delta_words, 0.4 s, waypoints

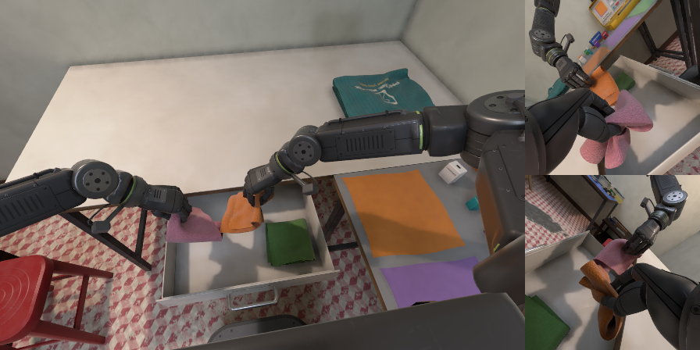R -10 533 301, -4 100 0, -98 -4 -18, 0, tips 18 35 103, 20 50 107, 3 45 104, -11 40 102, -23 42 92. L -203 532 251, 3 100 3, -99 4 -9, 4, tips 11 -33 104, 17 -50 105, 2 -49 106, -10 -43 102, -23 -45 92. Base. Head -9 54. Camera 1393, 0 81 58, 100 0 0

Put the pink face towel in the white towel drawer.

R left 1 down 58 near 2 ccw 1 open 1t498526486i496479491m501494497r500500500l500499500 L down 59 near 3 tipaway 0 close 4t506471485i500516493m501511495r500503499l500500500
